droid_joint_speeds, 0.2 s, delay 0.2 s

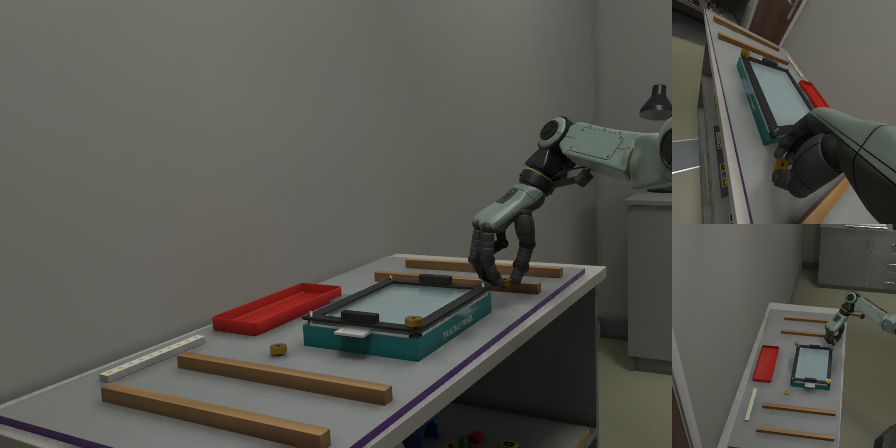R joints 62 30 67 36 -91 -80, 460 -456 64, 0 0 -100, 93 36 0, 15, tips 19 39 148, 31 72 149, 8 74 150, -13 51 67. Torso joints 692. Base. Camera 454 878 370, 22 -96 -15, -97 -22 -6

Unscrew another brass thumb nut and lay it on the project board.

[0.00, -0.03, -0.11, -0.01, 0.17, 0.00, 0.99, 0.004, 0.006, -0.005, 0.000, 0.000, 0.000, 0.000, 0.000, 0.000, 0.000, 0.000, 0.000, 0.000, 0.000, 0.000, 0.00]
